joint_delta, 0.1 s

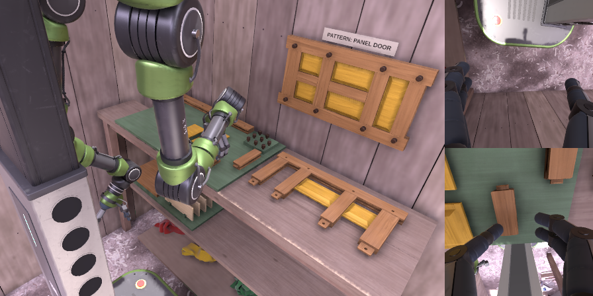R joints -21 2 108 36 -95 117, 437 -19 931, 0 -3 -100, 4 -100 3, 43, tips 0 -31 145, 12 30 147, -12 30 147. L joints 0 -20 68 0 -98 0, 110 221 619, -17 0 -98, -98 0 17, 126, tips 0 75 145, 12 -74 147, -12 -74 147. Torso joints 706. Base. Camera -263 -681 1574, 63 56 -54, 69 -73 5

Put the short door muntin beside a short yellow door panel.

R478513485493517516499t500500500i500500500m500500500 B500500500
